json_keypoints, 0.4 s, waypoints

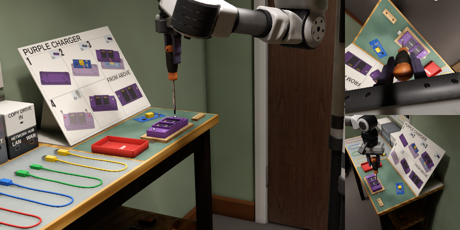R 588 -71 204, 0 0 -100, -62 79 0, 33. Camera 293 1515 518, 18 -94 -29, -98 -18 -5
{"arm": {"points": [587.5, -71.2, 323.8, 604.2, -92.3, 203.9, 571.2, -50.2, 203.8]}}

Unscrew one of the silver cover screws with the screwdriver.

{"arm": {"points": [584.3, -66.7, 323.8, 578.3, -88.6, 204.0, 591.7, -46.7, 203.7]}}
